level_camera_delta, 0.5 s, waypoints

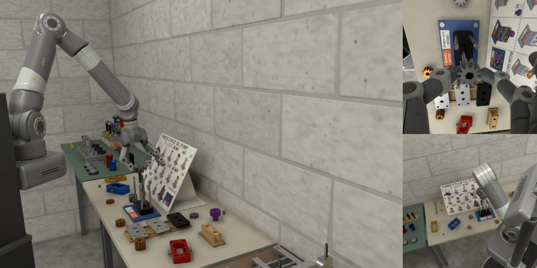R -280 441 1467, 10 99 5, 90 -11 42, 30, tips 0 -29 175, 30 95 176, 0 24 177, -30 95 176. Base. Camera 645, -1 21 98, 100 3 0

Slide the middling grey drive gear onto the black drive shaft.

R500563500500481500486t500522492i500500500m500468487r500500500 B500500500
